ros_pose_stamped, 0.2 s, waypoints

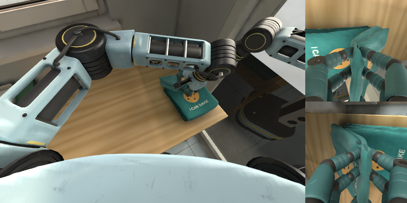R 494 -233 175, 27 22 -94, -81 -47 -35, 2, tips 18 3 127, 19 21 129, -19 20 131, -19 2 129. L 419 -125 168, 32 13 -94, 81 47 34, 1, tips 19 10 128, 19 -7 126, -19 -9 128, -19 11 128. Base. Camera 118 0 580, 47 2 -88, 3 -100 0
right_pose: {position: {x: 0.4944, y: -0.2331, z: 0.1745}, orientation: {x: -0.856, y: 0.486, z: -0.067, w: 0.164}}
right_gripper: {position: 0.0017}
right_thumb: {thumb_x: 0.0182, thumb_y: 0.0032, thumb_z: 0.1275}
right_index: {index_x: 0.0186, index_y: 0.0211, index_z: 0.1290}
right_middle: {middle_x: -0.0186, middle_y: 0.0197, middle_z: 0.1312}
right_ring: {ring_x: -0.0186, ring_y: 0.0020, ring_z: 0.1291}
left_pose: {position: {x: 0.4191, y: -0.1249, z: 0.1680}, orientation: {x: 0.495, y: 0.851, z: 0.140, w: 0.107}}
left_gripper: {position: 0.0013}
left_thumb: {thumb_x: 0.0190, thumb_y: 0.0102, thumb_z: 0.1281}
left_index: {index_x: 0.0186, index_y: -0.0073, index_z: 0.1262}
left_middle: {middle_x: -0.0186, middle_y: -0.0089, middle_z: 0.1277}
left_ring: {ring_x: -0.0186, ring_y: 0.0114, ring_z: 0.1285}
base: {forward: 0.0000, left: 0.0000, turn_left: 0.000}

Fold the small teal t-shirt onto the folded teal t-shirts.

right_pose: {position: {x: 0.4770, y: -0.2436, z: 0.1577}, orientation: {x: -0.857, y: 0.487, z: -0.062, w: 0.157}}
right_gripper: {position: 0.0000}
right_thumb: {thumb_x: 0.0182, thumb_y: 0.0270, thumb_z: 0.1081}
right_index: {index_x: 0.0186, index_y: -0.0182, index_z: 0.1047}
right_middle: {middle_x: -0.0186, middle_y: -0.0266, middle_z: 0.0978}
right_ring: {ring_x: -0.0186, ring_y: 0.0395, ring_z: 0.0907}
left_pose: {position: {x: 0.4013, y: -0.1357, z: 0.1514}, orientation: {x: 0.495, y: 0.852, z: 0.132, w: 0.105}}
left_gripper: {position: 0.0000}
left_thumb: {thumb_x: 0.0186, thumb_y: -0.0150, thumb_z: 0.1124}
left_index: {index_x: 0.0186, index_y: 0.0250, index_z: 0.1020}
left_middle: {middle_x: -0.0186, middle_y: 0.0263, middle_z: 0.1001}
left_ring: {ring_x: -0.0186, ring_y: -0.0262, ring_z: 0.0997}
base: {forward: -0.0001, left: 0.0000, turn_left: 0.000}
